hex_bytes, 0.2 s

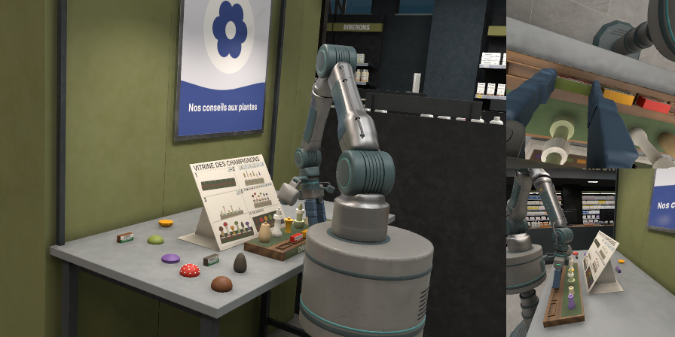R 252 514 1822, 16 97 -17, -57 -5 -82, 54. Base. Camera 569, 1 17 98, 100 -7 0

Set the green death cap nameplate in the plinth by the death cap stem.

8008008008008008003A5800800800
